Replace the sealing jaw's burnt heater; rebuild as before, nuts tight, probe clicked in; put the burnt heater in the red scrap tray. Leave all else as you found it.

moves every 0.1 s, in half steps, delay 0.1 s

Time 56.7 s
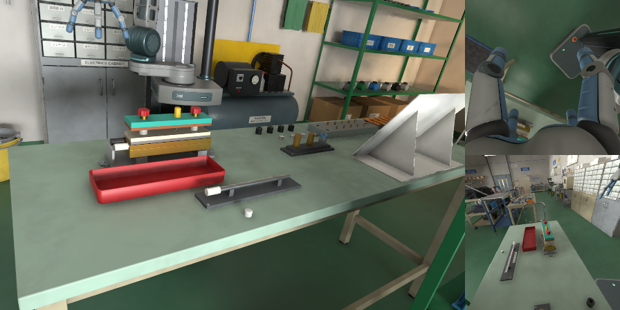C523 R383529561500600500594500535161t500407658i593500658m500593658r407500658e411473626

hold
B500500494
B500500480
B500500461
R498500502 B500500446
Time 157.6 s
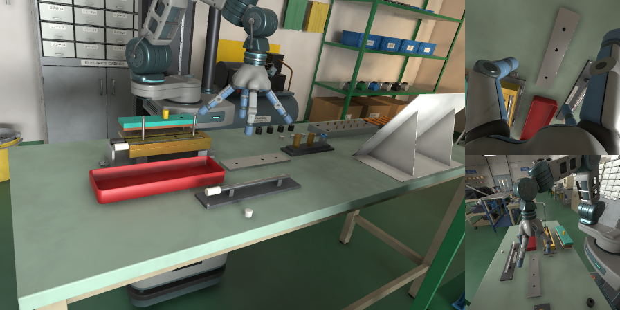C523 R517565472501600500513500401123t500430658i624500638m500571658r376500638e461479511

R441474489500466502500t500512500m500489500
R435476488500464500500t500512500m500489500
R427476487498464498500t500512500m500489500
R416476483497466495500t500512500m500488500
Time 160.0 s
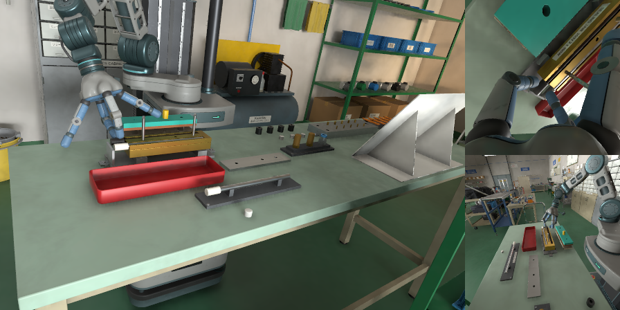C523 R435580452544587478550457425026t500478658i624500638m500522657r376500638e411482523

R511518496
hold
hold
hold
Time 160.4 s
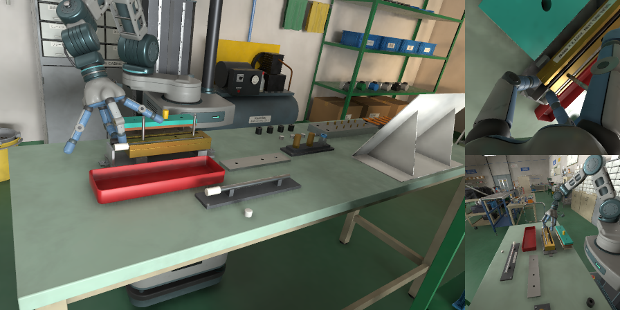C523 R437583452543587478550457425026t500478658i624500638m500522657r376500638e412483521

hold
Rt500505500m500495500
hold
Rt500506500m500495500
R500500498t500506500m500495500
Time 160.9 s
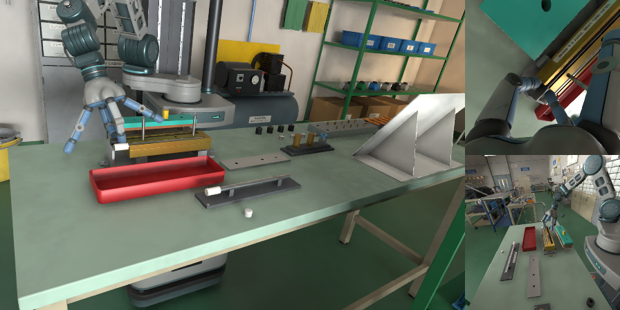C523 R437583452543587478550457425018t500482658i624500638m500519657r376500638e412483521

Rt500506500m500495500
Rt500507496i499500501m500489494
Rt500520487i495500504m500470480r503500503
Rt500531476i493500506m500456461r506500505
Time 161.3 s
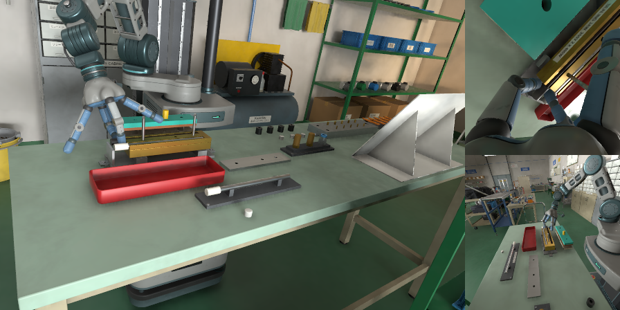C523 R437583451543587478550457425013t500485658i624500638m500517658r376500638e412483521

Rt500533474m500454457r507500506
R500498500t500532475i493500505m500453457r507500506
Rt500531477i493500505r507500505
Ri493500505r507500505
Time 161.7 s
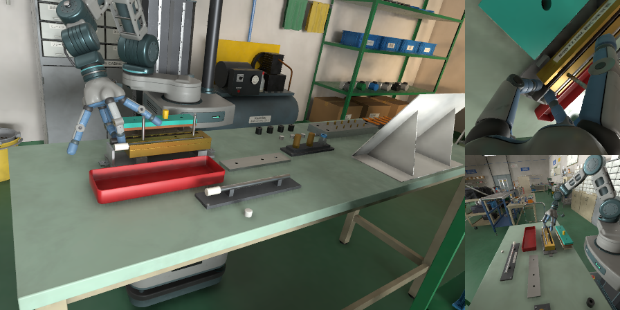C523 R437583451543587478550457425010t500487656i616500645m500516657r383500645e412483521

Ri493500505r507500505
Ri493500505r507500505
Ri493500504r507500505
Ri493500504r505500503
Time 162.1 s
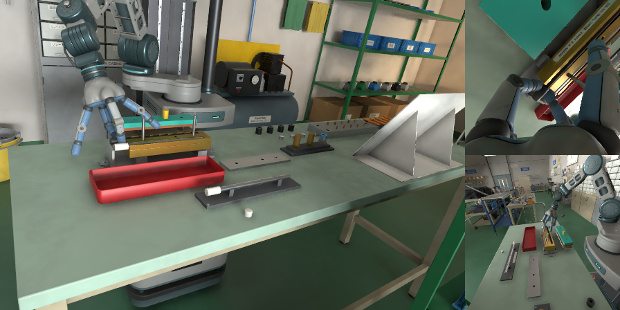C523 R437583451543587478550457425010t500487656i608500651m500516657r392500651e412483521

Ri494500503r501500500
Ri494500503r498500499
Ri495500503r501500500
Ri496500502r503500502
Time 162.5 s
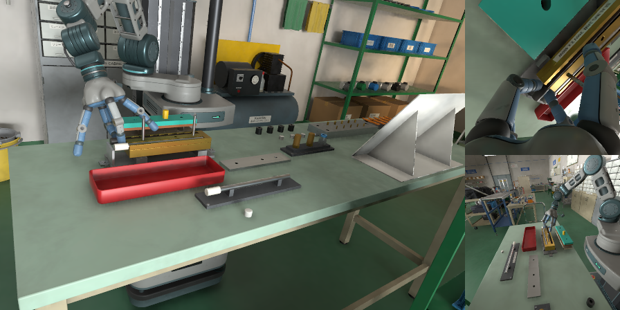C523 R437583451543587478550457425010t500487656i601500654m500516657r393500652e412483521

R500494500r501500501
R500482500r502500501
R500474500502500500500m500453456r500500499
R500470500506500503500t500530478r498500499
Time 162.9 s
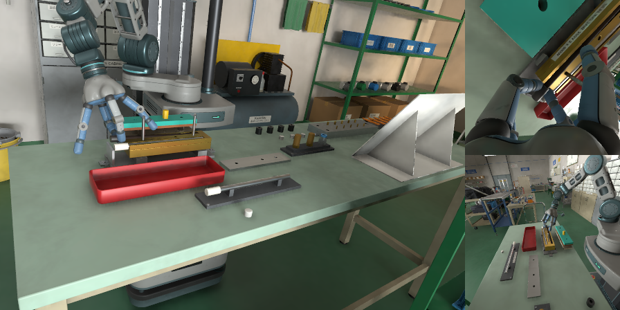C523 R437580451543587478550457425010t500487656i597500656m500516657r396500653e412482521

R502468498509500505500r501500500
R502466498513498506500r503500502
R500466498517498507500r501500500
R500468498519500509500r502500501
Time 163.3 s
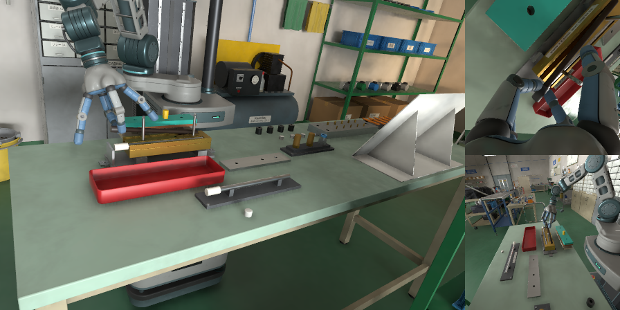C523 R437574451540591485552464422010t500487656i597500656m500516657r397500654e414480522

R502468498519500509500
R502468498519500509500r503500501
R500470498517500507500
R502472498517498507500
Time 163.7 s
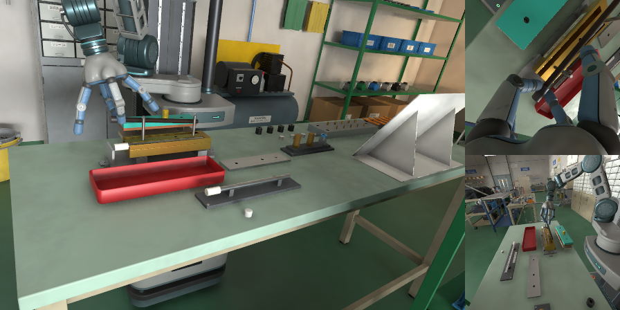C523 R437567451533594497553478418010t500487656i597500656m500516657r399500654e416480518

R502478500513498506500m500453455r503500501
hold
hold
R500500500
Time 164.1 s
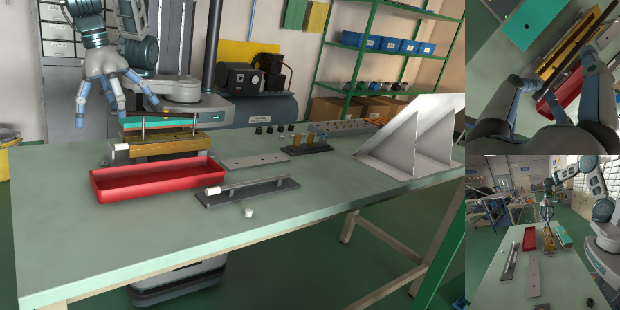C523 R437564451530595504555486417010t500487656i597500656m500516657r402500655e417480514

hold
hold
hold
R502482498510500503500
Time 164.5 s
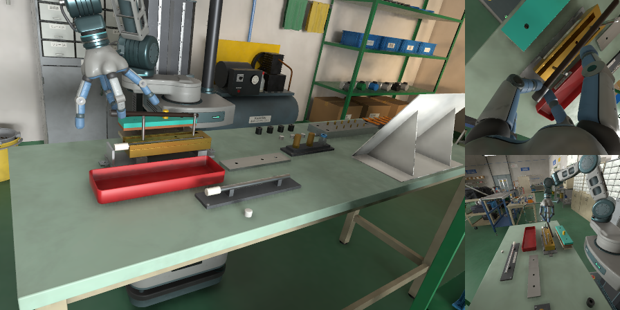C523 R437564451530595504555486417010t500487656i597500656m500516657r402500655e417480514

R503464492515502508500
R508460475517502511500
R514466460515502510500
R519482444509500505500t500530479m500452454
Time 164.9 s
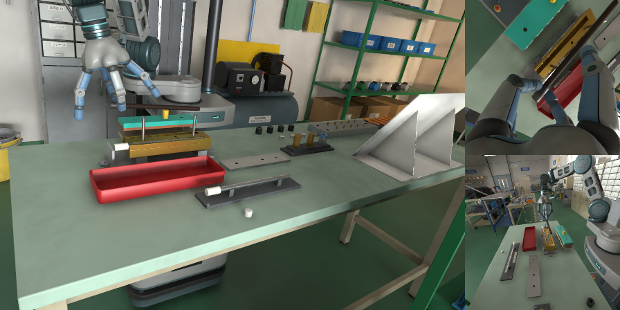C523 R438557448525596512554497416010t500487656i597500656m500516657r402500655e419481508

R522494435
R522500435
R522504435500500500500
R524512435497500504500
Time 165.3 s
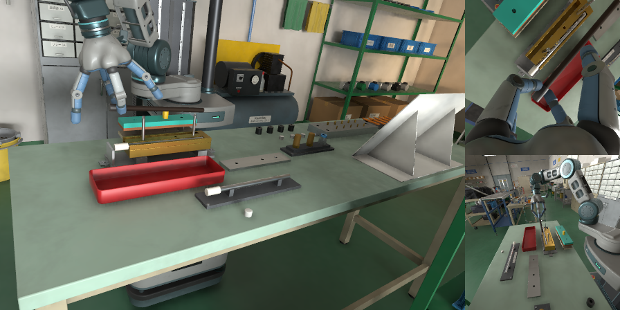C523 R442556435523596514555500416010t500486656i597500656m500516657r402500655e426485490

R524518437497502506500
R519522438495502507500e518524464
R520526436495500509500
R519528440495500509500
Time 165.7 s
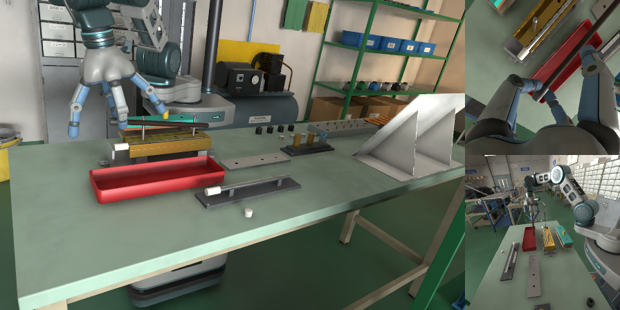C523 R447560422519597512554500416010t500487656i597500656m500516657r402500655e433490478

R519526444493502509500
R514516462
hold
R500498498498500500500
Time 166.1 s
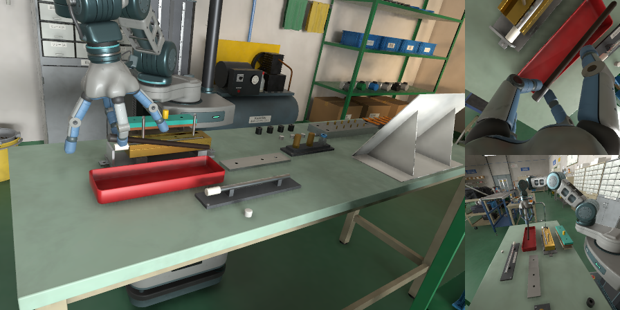C523 R450565412514599509554500416010t500486656i597500656m500516657r402500655e435498472

Rt500529480m500452453
hold
hold
R500522500500500502500
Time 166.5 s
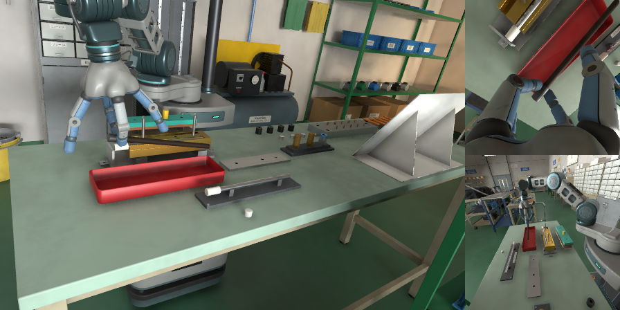C523 R450565412513599508554500416010t500486656i597500656m500515657r402500655e434498472

R498546500497500504500
R498562502
R502562502498500502500
R506560501497498504500
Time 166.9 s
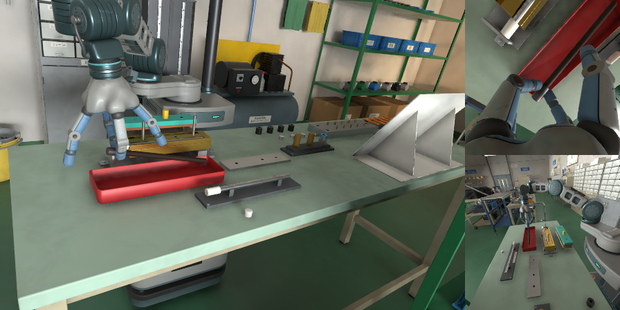C523 R449574412511599507554500416010t500486656i597500656m500515657r402500655e430507472

R502554502
R500542502
R500532502498500500500
R500526500
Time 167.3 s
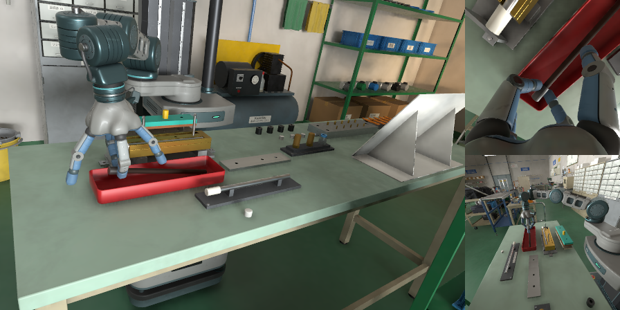C523 R450584412509599506555500416010t500486656i597500656m500515657r402500655e428520472

R500524500
R500524500
R500524500
R500516500
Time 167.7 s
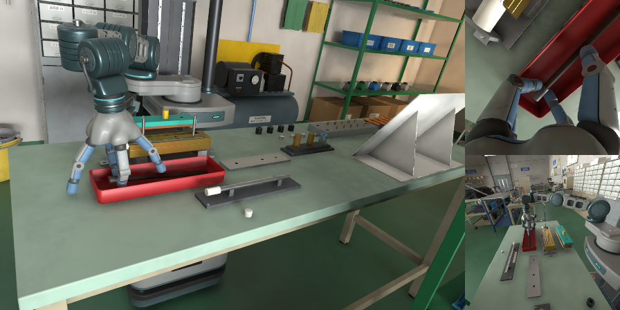C523 R450590412509599506555500416010t500486656i597500656m500516657r402500655e428526472

hold
hold
Rt500529481m500452452
R500500500500500502500
hold
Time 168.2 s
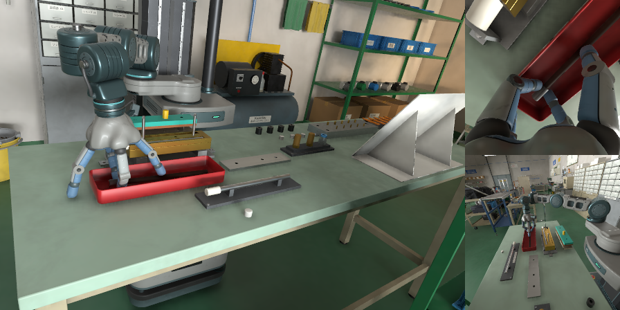C523 R450591412509599506555500416010t500486656i597500656m500515657r402500655e427528472

hold
R500498500500500500500t500517490m500468477
Rt500502499m500497498
R500500500t500498500m500502500
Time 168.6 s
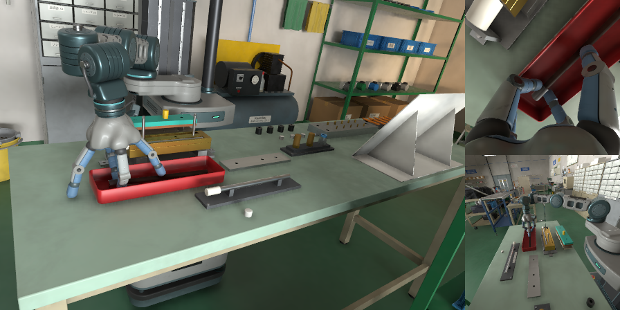C523 R450591412509599506555500416011t500486656i597500656m500515657r402500655e428528472

Rt500496500m500504500
hold
Ri502500499r498500499
Rt500498500i513500493r488500494
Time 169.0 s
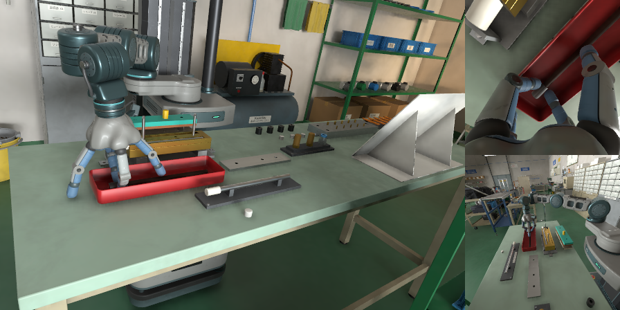C523 R450591412509599506555500416018t500482656i597500656m500519657r402500655e428528472

Rt500498501i515500491m500501500r482500489
Rt500498501i515500491m500501500r485500491
R500504500i514500490r486500490
Rt500499500i512500491m500501500r490500493
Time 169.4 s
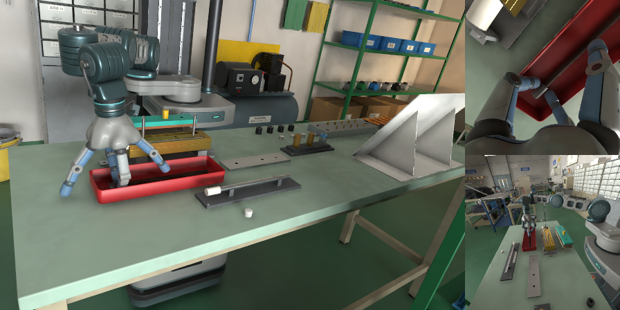C523 R450591412509599506555500416022t500480657i611500649m500520657r388500647e428528472

R500504500t500499500i509500492r492500493
R500492500
R500472500
R500446500r499500499
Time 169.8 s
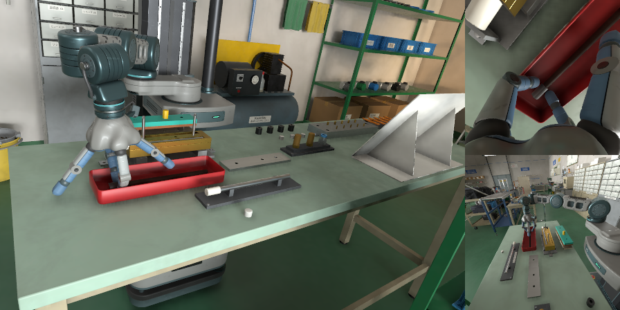C523 R450591412509599506555500416023t500479657i622500640m500521657r378500640e428528472

R502426500r499500499
R510418501
R528420500
R555438500i500500501
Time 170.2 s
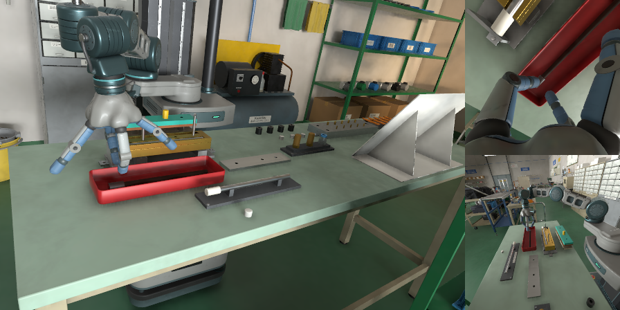C523 R450578412509599505555500416023t500479657i623500638m500521657r377500639e429515473

R583466498500500502500
R601486499i501500500
R609496500
R611500501
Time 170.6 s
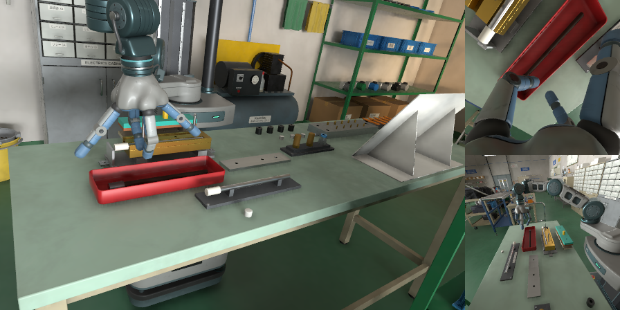C523 R466569412508600505555500416023t500479657i623500639m500521657r376500639e439506472

R609500498
R606500498
R601502499
R581506498503498496500
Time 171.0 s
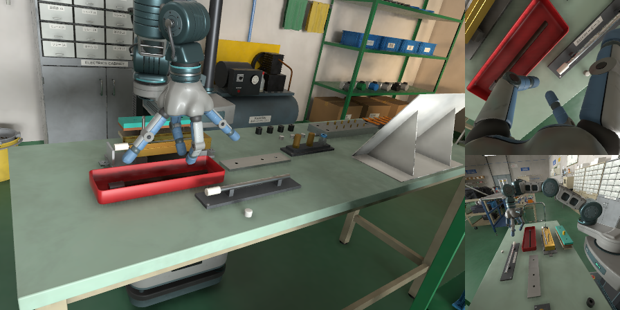C523 R488569412508600506555500416023t500479657i624500638m500521657r376500639e454505469

R543512496506498489500
R512514498506500487500
hold
hold
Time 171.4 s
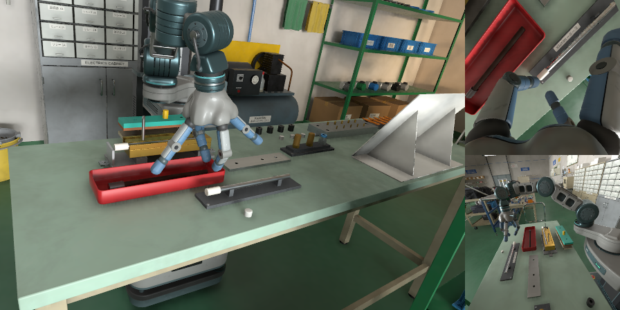C523 R499571412514599509555500417024t500479657i624500638m500521657r376500639e461503467

hold
R500500500
R502502500t500496500m500504500
R510520503
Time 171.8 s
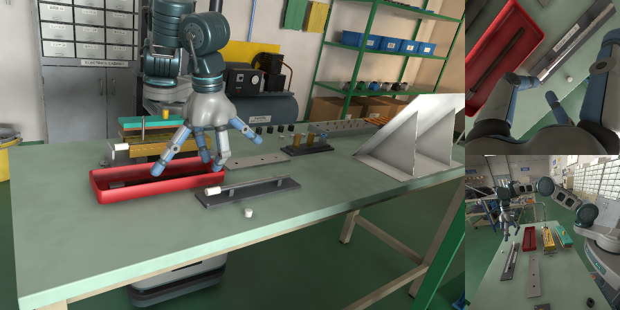C523 R499571412515599509555500417024t500479657i624500638m500521657r376500639e461503467

R515540508
R517552511
R517552509
R513546506
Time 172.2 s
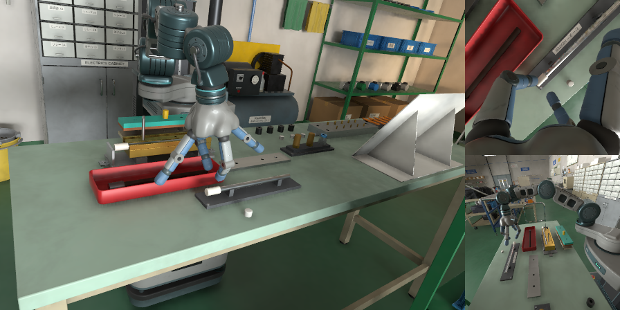C523 R502578413514599509555500417031t500475657i624500638m500525657r376500639e461508467

R506538503500500500500
R502532500e498528498
R502528500e498526498
R500518500
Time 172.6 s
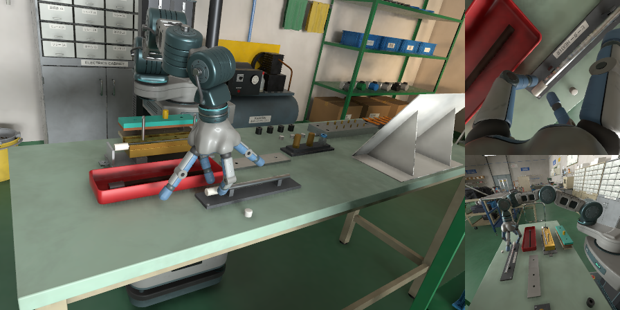C523 R504587414514599510555500417031t500475657i624500638m500525657r376500639e461514467

R500506500
hold
hold
hold
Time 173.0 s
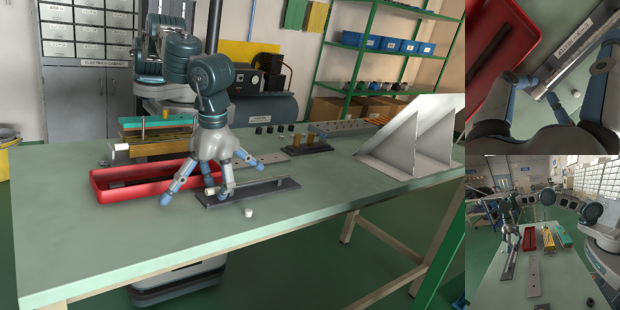C523 R504589414514599509555500417031t500475657i624500638m500525657r376500639e460516468

Rt500505500m500496500
hold
Rm500496500
Rt500505500m500495500
Rt500505500
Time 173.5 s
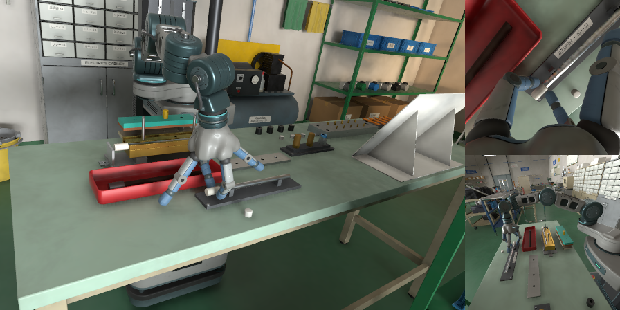C523 R504589414514599509555500417023t500480657i624500638m500521657r376500639e460516468

Rt500505500m500496500
Rt500500499m500495500
R500500500t500499500
Rt500506498m500493497
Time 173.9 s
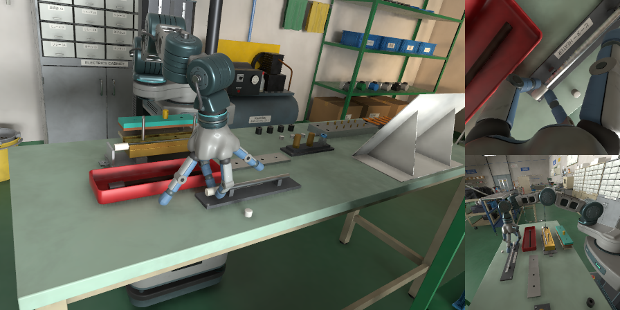C523 R504589414514599509555500417016t500483657i624500638m500517658r376500639e460516468

Rt500521489i497500502m500474483r502500502
Rt500532479i494500505m500460467r506500505
Rt500534475i493500506m500454458r507500506
Ri493500505r507500506
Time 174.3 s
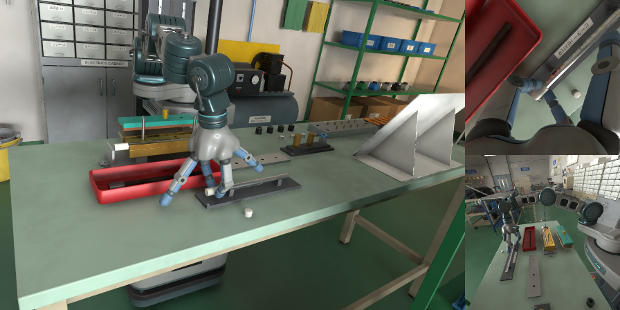C523 R504589414514599510555500417011t500486656i620500641m500515657r379500641e460516468

Ri493500505r507500505
Ri493500505r507500505
Ri493500505r507500505
Ri493500505r507500505
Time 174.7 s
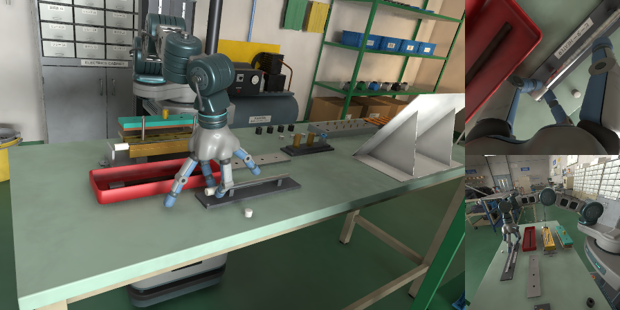C523 R504589414514599509555500417010t500486656i612500647m500515657r388500648e460516468

Ri493500504r507500505
Ri493500504r505500503
Ri492500504m500455458r501500501
Ri493500504r499500499
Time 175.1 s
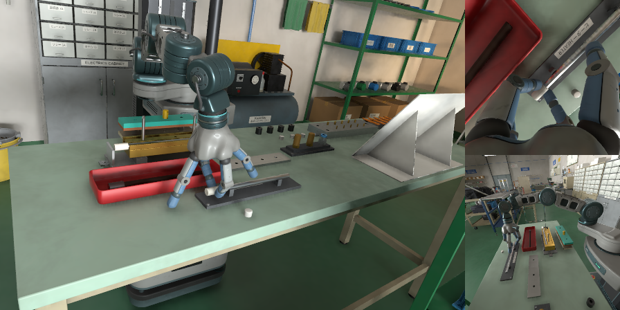C523 R504589414514599509555500417010t500486656i604500652m500515657r395500653e460516468

Ri494500503r500500499
Rr498500499
R500498500
R500488500r503500501
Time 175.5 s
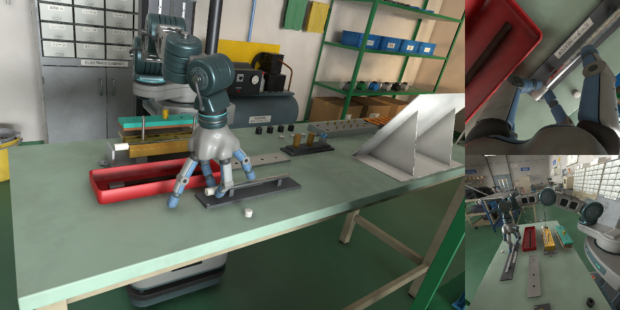C523 R504589414514599509555500417010t500486656i598500655m500515657r393500652e460516468

R500476500r501500500
R500466500502500498500
R500460500t500532477r504500502
R500450500503500496500
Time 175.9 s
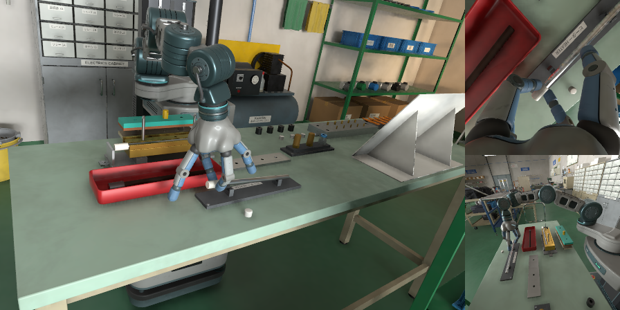C523 R504584414515598510555500417010t500486656i598500656m500515657r394500652e461513467

R498438500503500494500r506500503
R498436500503500494500
R500444502505500497500m500454457r504500502
R501466504
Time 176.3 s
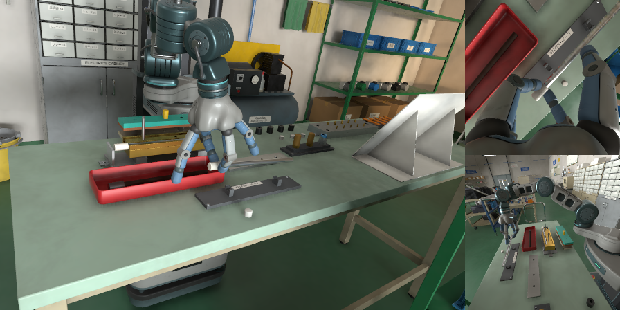C523 R504572414518598511555499417010t500486656i598500656m500515657r400500655e462503467

R502488502502500498500
hold
R496500499
hold
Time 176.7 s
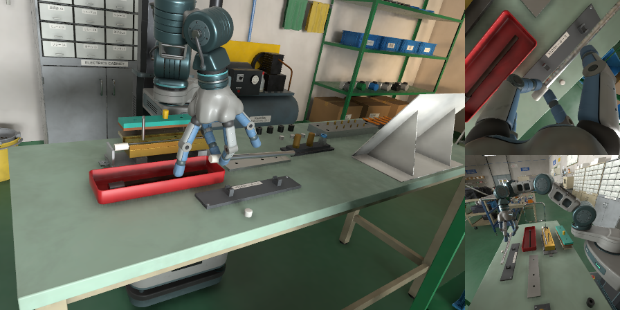C523 R504569414519597512555500417010t500486656i598500656m500515657r402500656e466500466

hold
hold
Re501490506
Re506482513
